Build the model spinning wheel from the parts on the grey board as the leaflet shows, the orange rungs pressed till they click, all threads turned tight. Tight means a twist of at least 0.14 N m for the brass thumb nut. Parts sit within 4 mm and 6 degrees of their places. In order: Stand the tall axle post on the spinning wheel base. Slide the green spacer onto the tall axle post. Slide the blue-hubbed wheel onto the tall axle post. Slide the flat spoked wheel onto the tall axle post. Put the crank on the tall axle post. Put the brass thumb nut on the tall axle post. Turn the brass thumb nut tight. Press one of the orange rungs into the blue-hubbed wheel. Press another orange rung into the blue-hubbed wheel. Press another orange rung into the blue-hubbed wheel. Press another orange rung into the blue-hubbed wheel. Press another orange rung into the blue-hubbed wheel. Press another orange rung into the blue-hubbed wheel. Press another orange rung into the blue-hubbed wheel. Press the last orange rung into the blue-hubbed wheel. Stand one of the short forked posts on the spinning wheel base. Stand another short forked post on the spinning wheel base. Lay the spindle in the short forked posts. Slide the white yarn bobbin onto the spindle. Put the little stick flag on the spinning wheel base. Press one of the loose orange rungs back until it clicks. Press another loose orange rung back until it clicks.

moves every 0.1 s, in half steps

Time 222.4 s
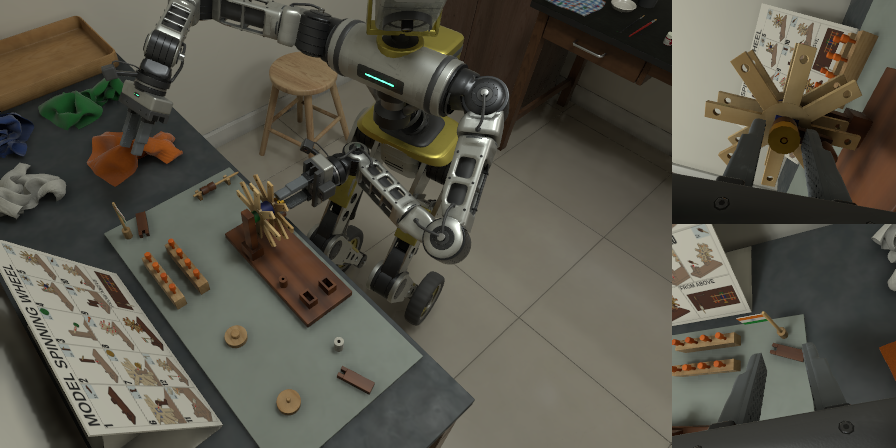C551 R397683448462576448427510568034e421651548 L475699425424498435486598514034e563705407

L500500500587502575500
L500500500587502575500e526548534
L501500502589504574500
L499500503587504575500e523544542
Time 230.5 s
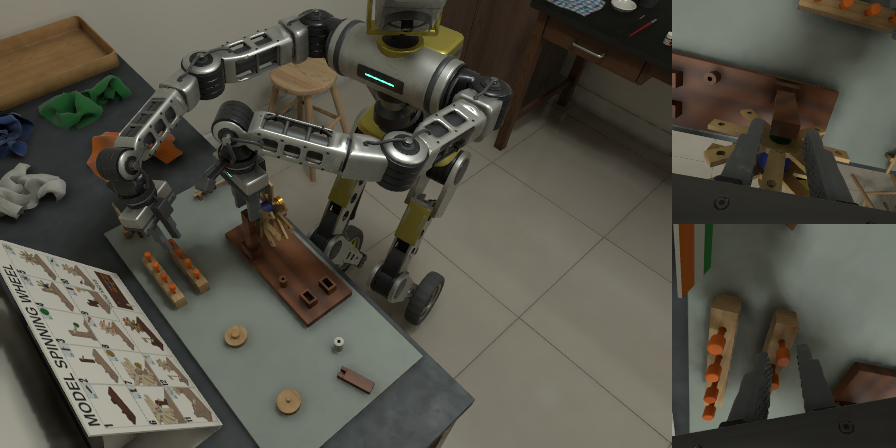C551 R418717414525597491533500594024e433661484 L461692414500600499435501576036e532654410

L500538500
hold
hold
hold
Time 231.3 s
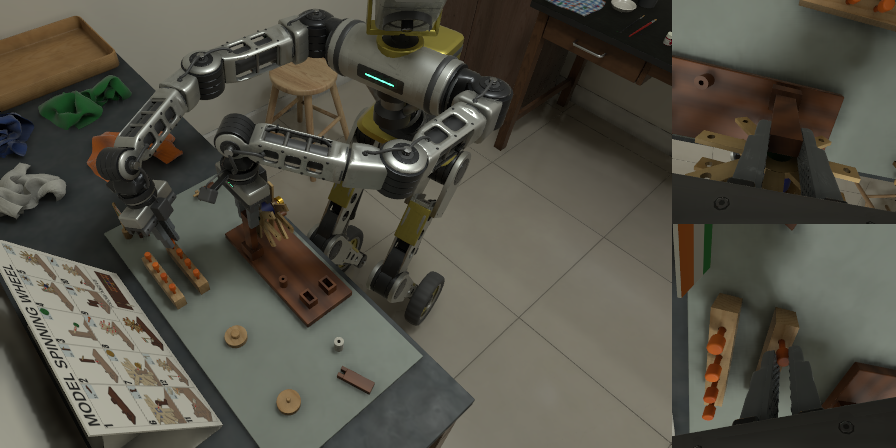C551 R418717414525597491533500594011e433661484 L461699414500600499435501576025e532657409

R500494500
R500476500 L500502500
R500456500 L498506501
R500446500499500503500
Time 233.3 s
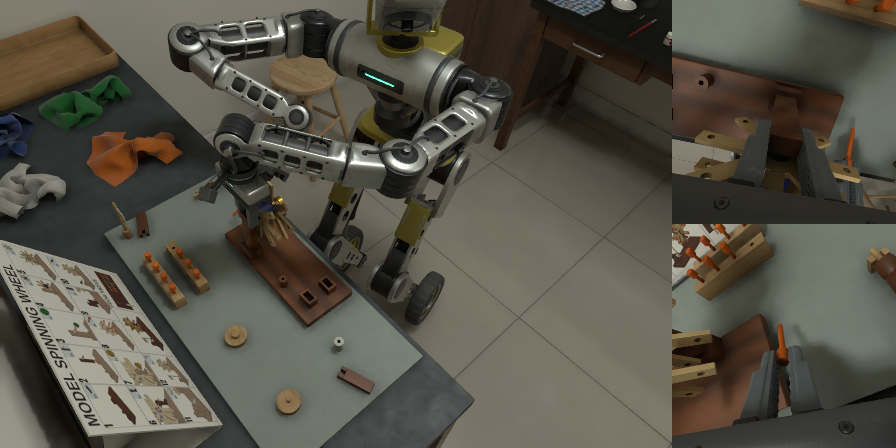C551 R458718445446563444449528581011e423657504 L461699414500600499435501576025e532657410

R578500495497490539500e566544364
R563500491497494530500e571534393
R557500489500494527500e594476388 Le502498499
R556498487501496529500e628424380
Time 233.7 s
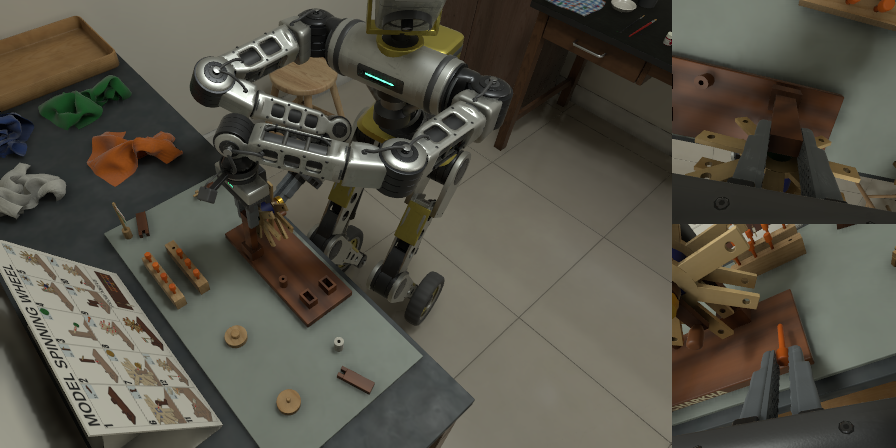C551 R472718443436548440439515578011e439661477 L461699414500600499435501576025e532656410

R557494480501496533500e658420392 L500506500499500503500
R559492475503496537500e665438418
R547492470503498537500e635466448
R521492461501498533500e586490475
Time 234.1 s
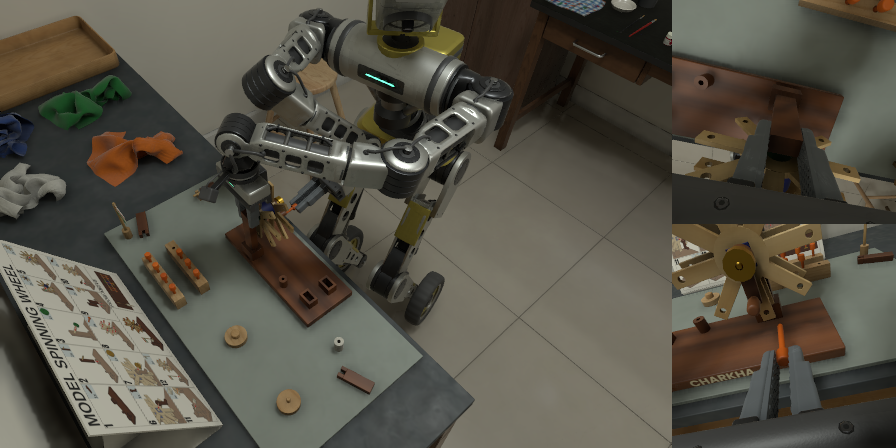C551 R483716437426530439436498577011e472648459 L461699414499600498435501576025e532656409

R500492464501498524500
hold
hold
hold
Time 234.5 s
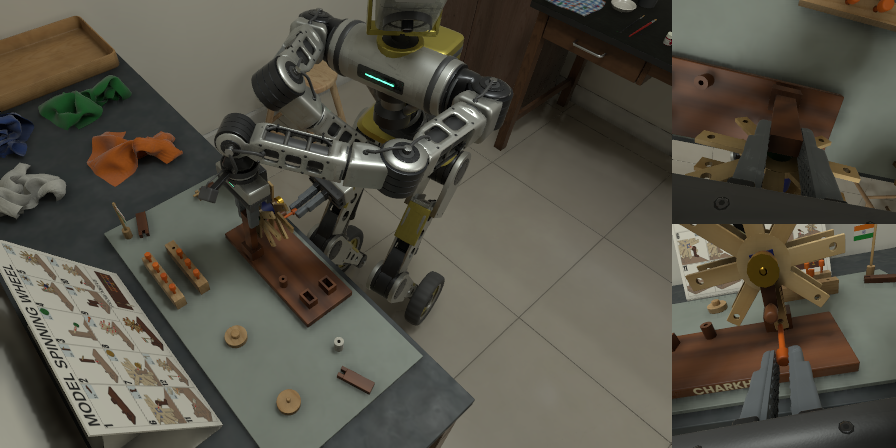C551 R482715434425524439436493576011e477648458 L461699414499600498435501576025e533656409

R495502494498500501500
R487504488
R486504489
R486500489e482504504
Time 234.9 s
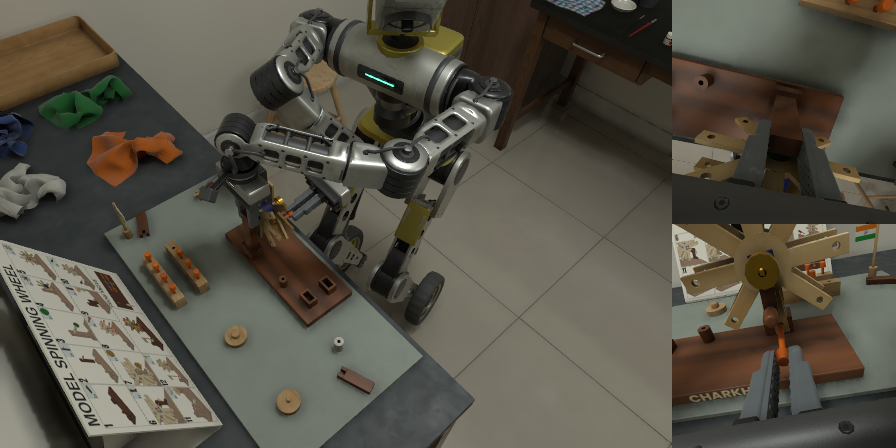C551 R480716432424523439436493576011e476648458 L461699414499600498435501576025e533656409

R480500483e468506507
R473500478e469502509
R474500479
R480498483
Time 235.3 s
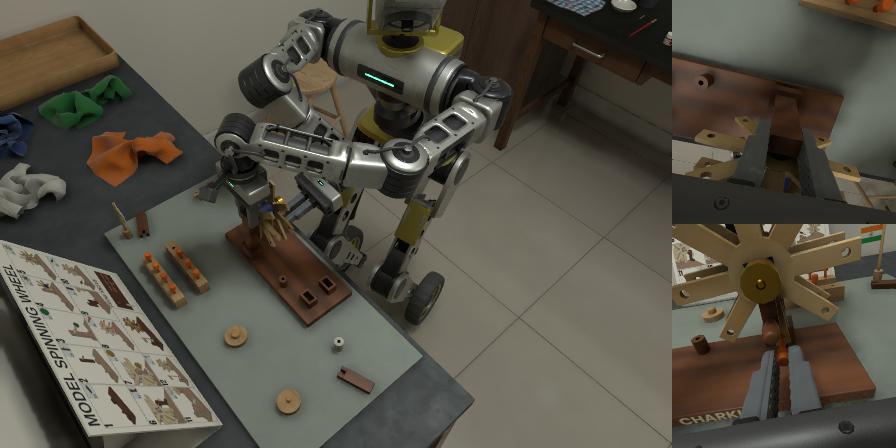C551 R475715428424524439436493576011e470648460 L461699414499600498435501576025e533656409

R487500482
R492500479
R487500478 L500506500
R480500479 L501506502
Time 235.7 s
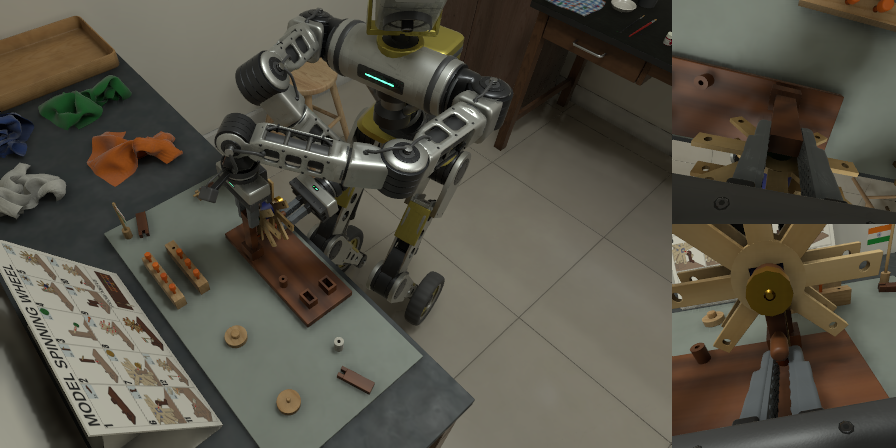C551 R473715424424524439436493576011e469646461 L461699414499600498435501576025e533656409

R480500483 L504506503
R482500487
R488498495 L501506502
R496498502 L498506501
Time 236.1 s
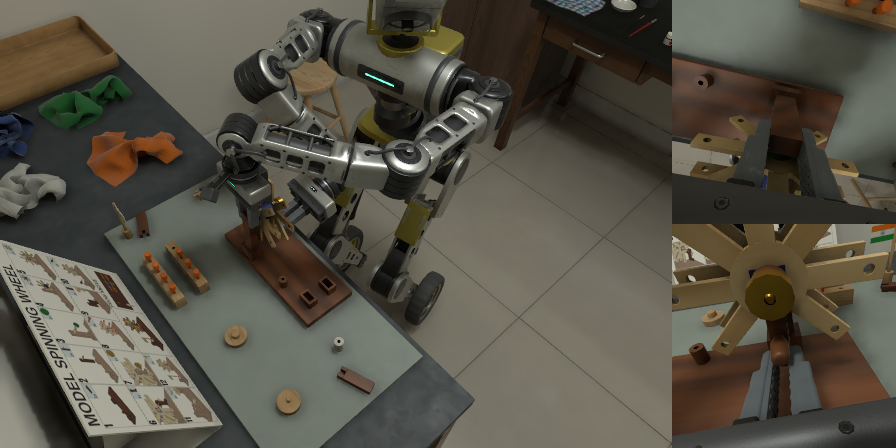C551 R472715423425524439435493576011e468646461 L461699414498600498435500576025e533656409

R503498505
R506500508498502501500
hold
hold
hold
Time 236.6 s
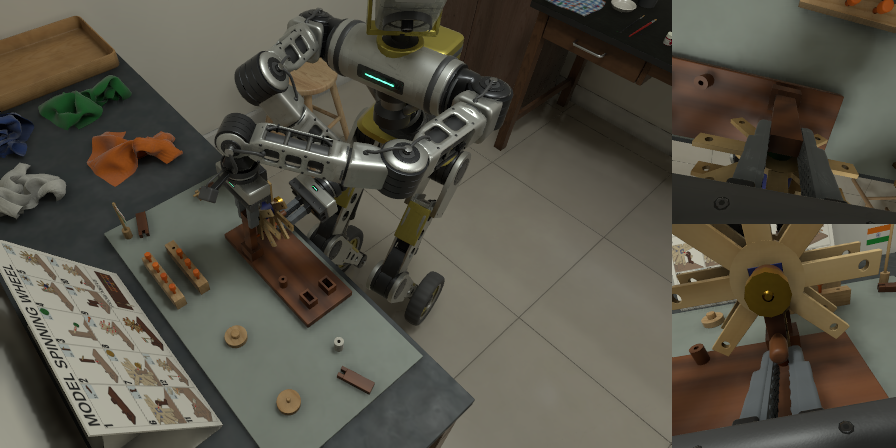C551 R472715424424523439436493577011e468647461 L461699414499600498435501576025e533656409

R503502501500500500513
hold
hold
hold
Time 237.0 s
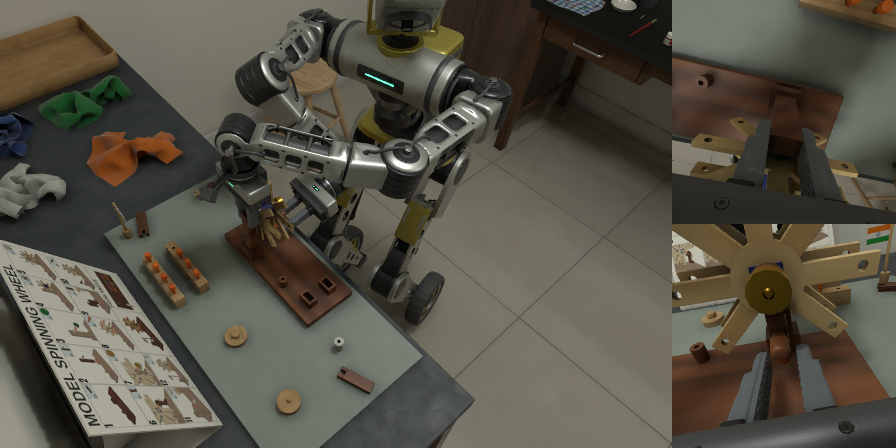C551 R473715424424523439436493577024e469647461 L461699414499600498435501576025e533656409

R510500511501500497500
R528502529498500492500
R519508546492498475500
R484512557487496453500e428482534
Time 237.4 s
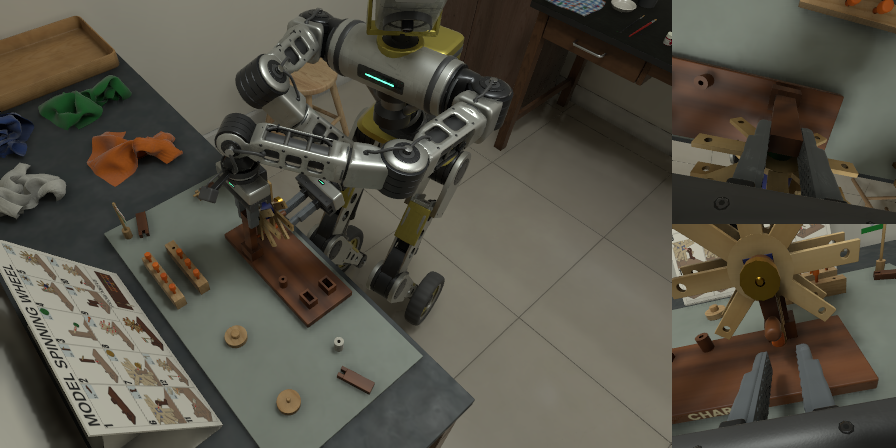C551 R476716430427528438435500576024e467648461 L461699414499600498435500576025e533656409

R447512555487498437500e385464569
R427510546488502432500e363454607
R418506532491506433500e359452642
R417500522494508434500e375456674
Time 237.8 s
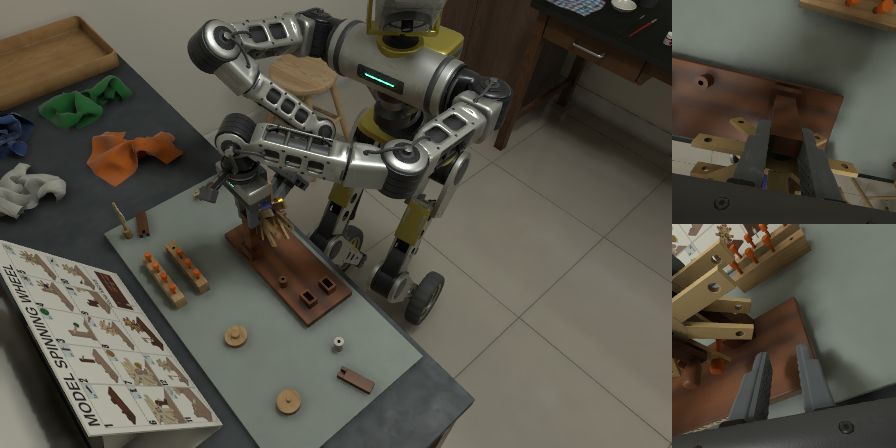C551 R465718439444551435443533575024e440639482 L461699414499600498435501576025e533656409

R416496511496512435500e401466691
R416490497502514432500e426494696
R419486482504516431500e451518670
R430482472504518436500e477524610
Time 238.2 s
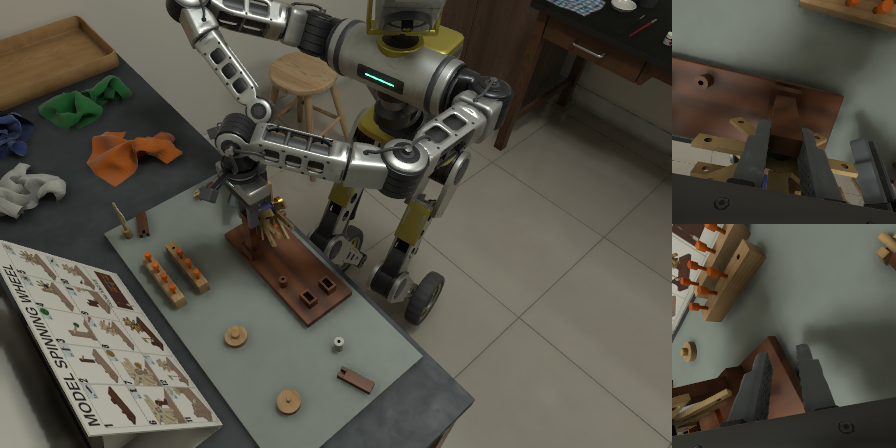C551 R444716439472574439477556579024e423637521 L461699414499600498435501576025e533656409

R440478465507518443500e490516556
R448476459510516448500e493516517
R454478454512518452500e492526488
R457478450514518453500e492532470
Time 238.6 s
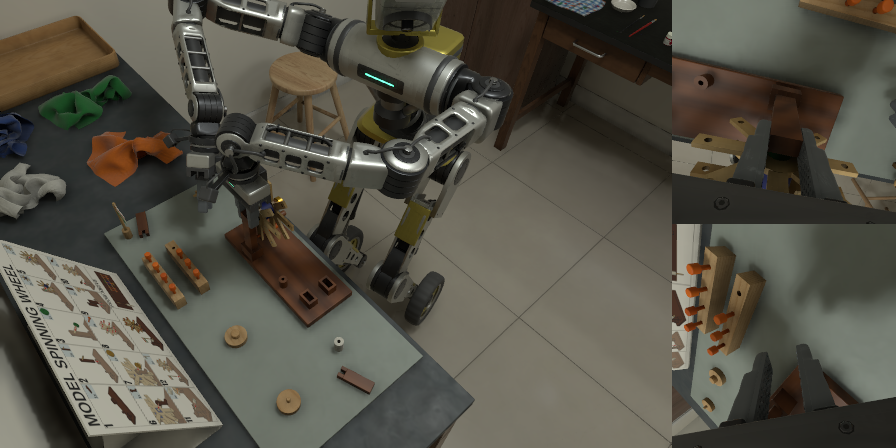C551 R432711431495584446511554584024e421642527 L461699414499600498435501576025e533656409

R462476443518518451500e495534446
R465474435521520449500e504528419
R475476432521520453500
R482480437521518461500
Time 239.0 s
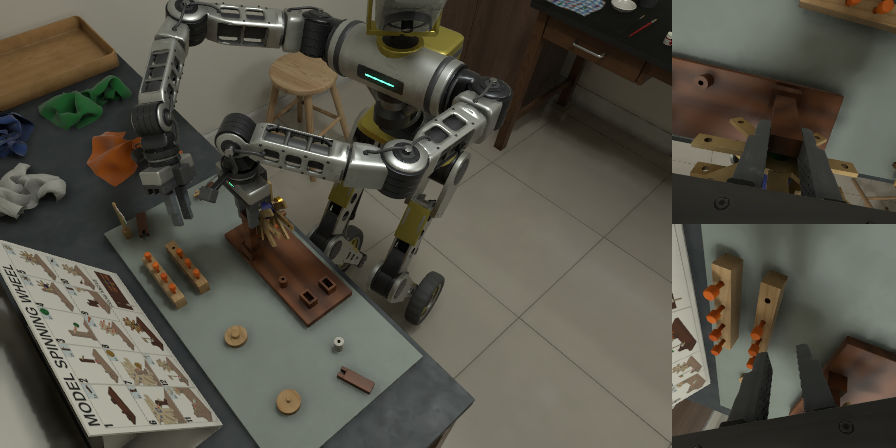C551 R425706417520589458539532587024e422648511 L461699414499600498435501576025e533656409

R486486440521518467500
R493496445521518470500
R503512452520516472500
R512528461518512478500
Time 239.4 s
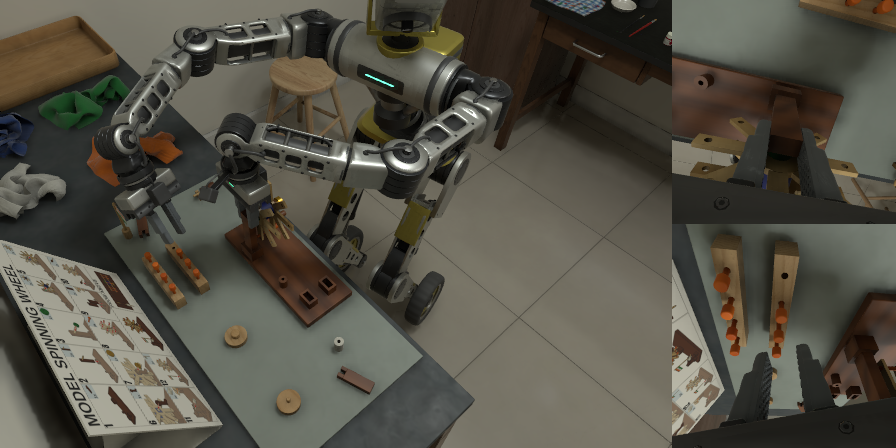C551 R424705406537587469553507584024e430653490 L461699414499600498435501576025e533656409

R519542470511508486500
R519546479
R513538487
R511528490
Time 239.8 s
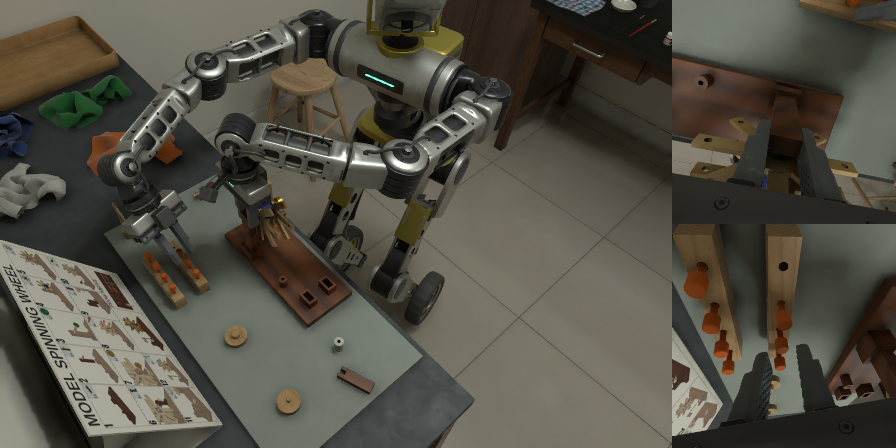C551 R429714401542586472556499583024e436660481 L461699414499600498435501576025e533656409

R506518495
R503510496
hold
R500502500
